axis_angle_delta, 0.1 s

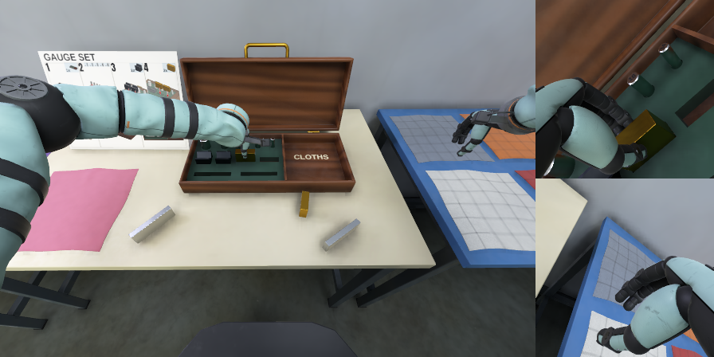R 518 -453 182, 1 0 -100, 94 -34 1, 32, tips 13 17 105, 18 62 105, 4 62 105. L 622 67 61, 2 -2 -100, -100 -2 -2, 14, tips 12 -24 104, 17 -51 105, 3 -52 105. Base. Head 0 43. Camera 146 -2 517, 63 0 -78, 0 -100 0

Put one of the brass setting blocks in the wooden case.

right position: 0.0 0.0 0.0; gripper: 3.2; thumb: 0.0 0.0 0.0; index: 0.0 0.0 0.0; middle: 0.0 0.1 0.0
left position: 0.0 0.0 -0.2; gripper: 0.0; thumb: 0.3 -2.4 -0.9; index: 0.0 1.7 -0.7; middle: 0.1 0.8 -0.3
base: 0.0 0.0 0.0
